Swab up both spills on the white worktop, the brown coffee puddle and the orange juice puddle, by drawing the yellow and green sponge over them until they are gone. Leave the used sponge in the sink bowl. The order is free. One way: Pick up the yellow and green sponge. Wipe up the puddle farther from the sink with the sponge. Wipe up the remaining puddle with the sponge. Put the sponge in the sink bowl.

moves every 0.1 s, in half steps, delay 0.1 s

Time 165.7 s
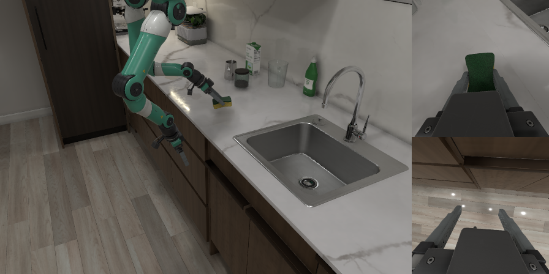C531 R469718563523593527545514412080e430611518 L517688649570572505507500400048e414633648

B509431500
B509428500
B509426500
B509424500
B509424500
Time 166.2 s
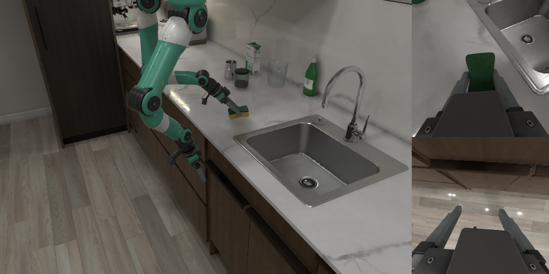C531 R488718533523593527545514412080e449611488 L537688619570572505507500400048e434633619

B509425500
L500500500 B509427500
B508430500
B508434500
B507438499
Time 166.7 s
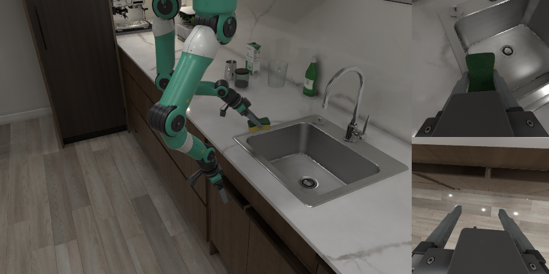C531 R508718501523593527545514412080e469611457 L557688587570572505507500400048e454633587

B507444499
B506450500
B506457500
B504464500
B503473500
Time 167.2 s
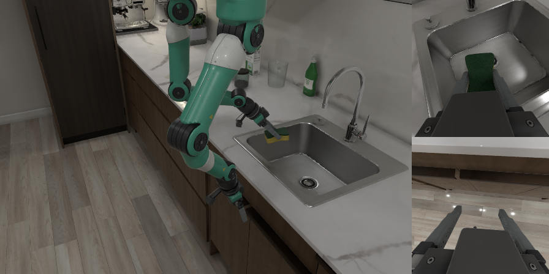C531 R523718478523593527545514412080e484611433 L572688563570572505507500400048e469633564

B502481500
B502490500
hold
hold
hold
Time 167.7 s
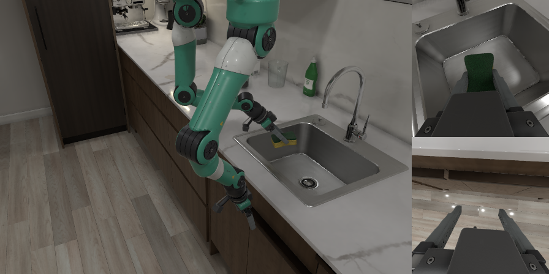C531 R528718471523593527545514412080e489611426 L577688556570572505507500400048e474633556

hold
hold
hold
L510502508499498502500
L523508518499494502500
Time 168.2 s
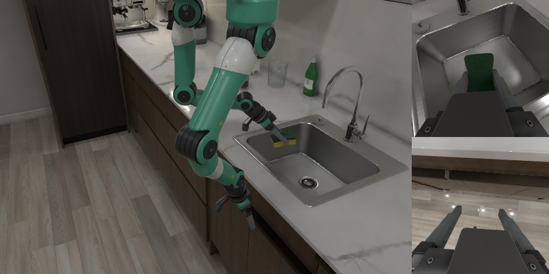C531 R528718471523593527545514412080e489611426 L577688556570572505507500400048e474633556

L543514532500490504500
L559524542500486506500
L571534554498484510500
L574546557498482510500
L573558556498482510500
